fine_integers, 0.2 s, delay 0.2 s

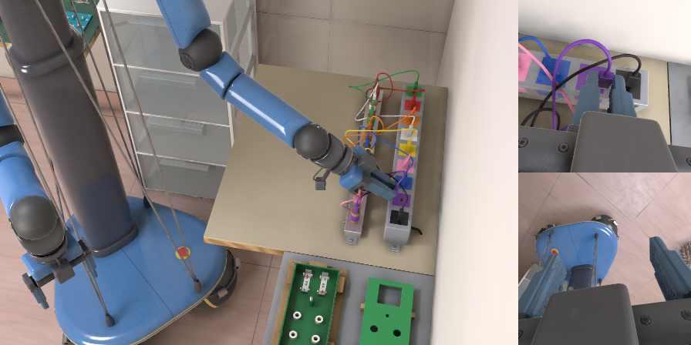R 441 -261 221, 0 0 -100, 0 -100 0, 94. L 614 442 110, 63 52 -58, 64 -77 0, 15. Base. Camera 1222 -356 1387, -51 37 -78, 62 79 -3
44130,-26125,22129,31410,-6,62,9400,61356,44194,11039,-23918,-8620,-12389,1482,0,0,0

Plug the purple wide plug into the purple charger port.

44102,-26140,22133,31411,-5,64,9400,61789,46307,9651,-23911,-8600,-12448,0,4,-7,-4
